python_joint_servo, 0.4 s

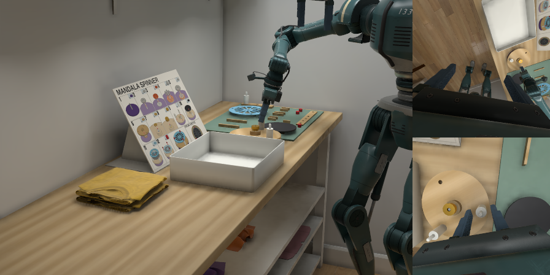R joints 48 65 -72 115 -130 79 90, 415 -324 93, 21 -17 -96, -61 -79 1, 42. L joints 128 10 -110 62 -51 97 -132, 507 51 477, 0 0 -100, 0 -100 0, 110. Torso joints 447. Base. Camera 1766 1499 668, -50 -82 -28, -86 52 0
right.servo_j([0.843, 1.127, -1.251, 2.003, -2.271, 1.383, 1.571])
right.gripper.move(0.042)
left.servo_j([2.231, 0.167, -1.925, 1.088, -0.898, 1.692, -2.297])
left.gripper.move(0.110)
torso.move(0.447)
base.move(0.000, 0.000, 0.000)

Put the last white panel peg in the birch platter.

right.servo_j([0.841, 1.336, -1.190, 2.107, -2.164, 1.358, 1.538])
left.servo_j([2.231, 0.167, -1.925, 1.089, -0.898, 1.692, -2.297])
